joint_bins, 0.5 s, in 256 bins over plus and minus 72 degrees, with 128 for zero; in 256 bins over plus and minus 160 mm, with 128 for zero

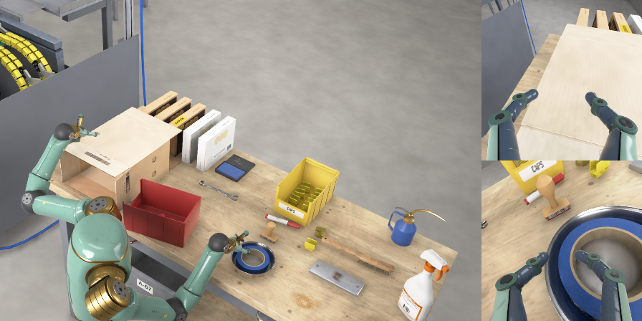R joints 48 -11 -29 93 12 -81 112, 509 105 64, 66 47 -59, 41 -88 -24, 25, tips 0 -18 96, 0 18 97. L joints -67 28 120 109 -101 71 -84, 15 603 208, 49 72 -50, 83 -56 0, 46, tips 0 29 97, 0 -28 97. Torso joints 324. Camera 54 -1238 1498, 23 76 -61, 97 -21 10

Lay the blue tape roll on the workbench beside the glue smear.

123 130 127 124 127 137 126 78 128 128 128 128 128 128 128 128 128 128 128 128 128 141 128 128 128 128 128 128 128
